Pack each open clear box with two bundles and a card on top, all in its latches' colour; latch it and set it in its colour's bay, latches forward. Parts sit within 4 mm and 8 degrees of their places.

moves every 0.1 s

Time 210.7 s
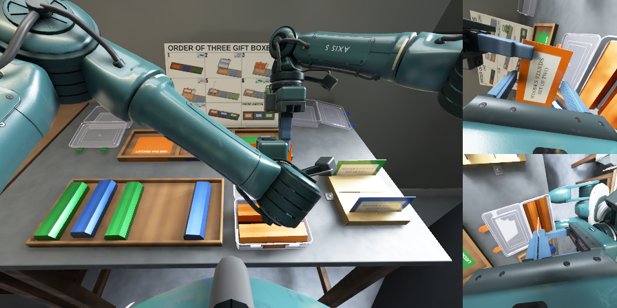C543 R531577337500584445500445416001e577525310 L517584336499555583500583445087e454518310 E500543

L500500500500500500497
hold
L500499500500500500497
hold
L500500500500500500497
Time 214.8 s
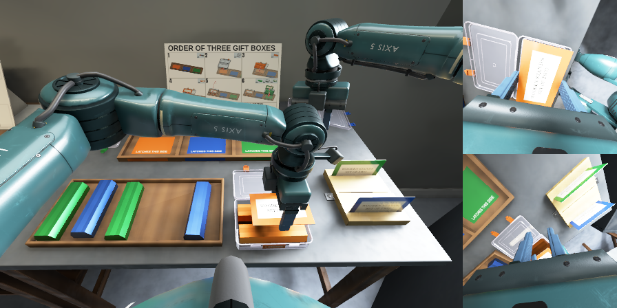C543 R553581354511598483589483457030e592522304 L527602315500600500502500400080e452538313 E500543

hold
R504502503502493502500 L494508500499500500500
R507504506504485504500e510499494 L489515500498500500500
R508505507505482506500 L490517500498500501500
R507505507505482506500 L494515499498500501500
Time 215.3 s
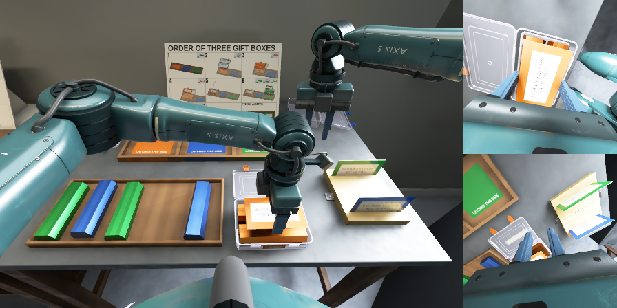C543 R555582356508599489596489473030e595522302 L523607315499600498502498400080e450541314 E500543

R507505507505482505500 L497513500
R507505507505483505500 L498511501500500500506
R506504506505485505500 L499507500
R505503505504488504500
R502502503502493502500
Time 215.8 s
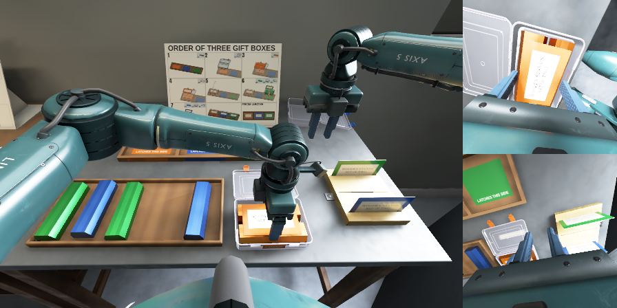C543 R559584359500600499600500501030e601525299 L522612314499600497502497400086e449543314 E500543

hold
R500500500 L500500500
hold
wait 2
R490508499 L499485500
R479517499 L495472501500500499500
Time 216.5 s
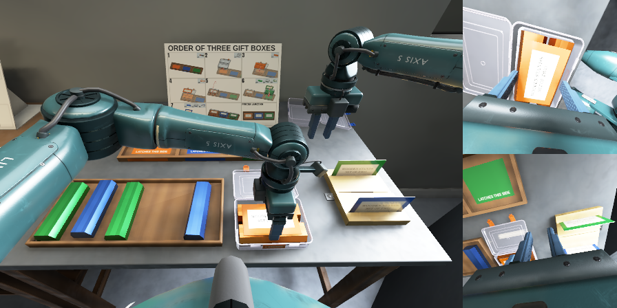C543 R557586360500600500600500503030e601526300 L522610314499600497502497400086e449542314 E500543

R470524499 L481472504500500497500
R466527499 L466479507501500494460e455488499
R463529499 L456487509501500492460e443493495
R464528498 L453491510501499492460e440498490
R471523499 L453495509501499492460e440501484
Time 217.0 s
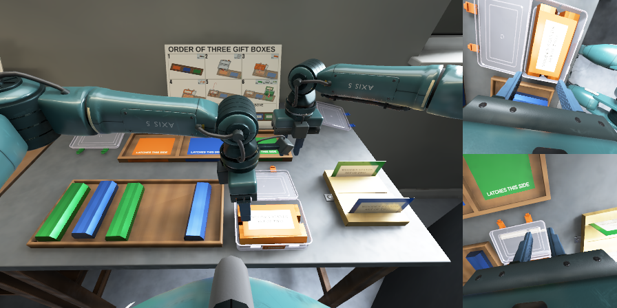C543 R540601359501600499600499503030e590532307 L505600318510599499502498400065e425538312 E500543

R479518499e485509507 L453494509501500492460
R488509499e492501503 L453494509501500493460
Re496498502 L455493509501500493460
L462496508501500494462
L469496507501500495500
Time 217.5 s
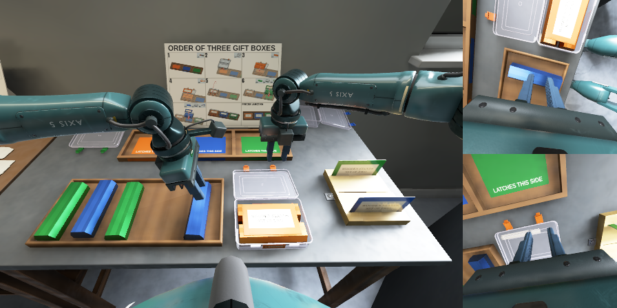C543 R534604359500600499600500503030e586533309 L481596323524597501503500400020e397538298 E500543

L483498503
hold
hold
hold
R500511506500500500497
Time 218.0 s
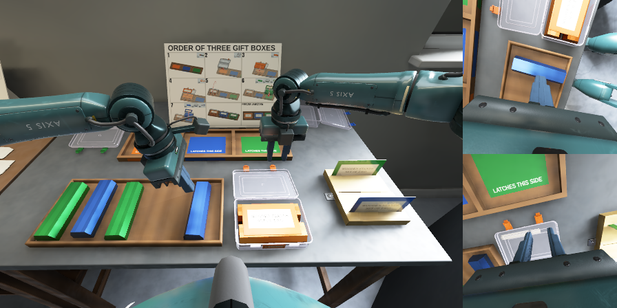C543 R534604359500600500600500503030e586533309 L477596323526597501502500400000e393539295 E500543

R501522511
R501527511501500500497
R500524508
R500521504
R500518501
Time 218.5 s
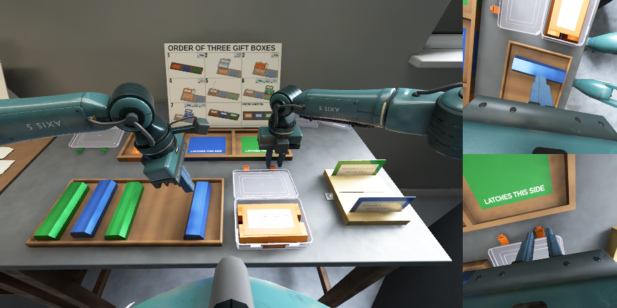C543 R534616363500600500600500503024e582540310 L477596323526597501503500400000e393539295 E500543

R500511500
hold
hold
R500500500500501500497
hold
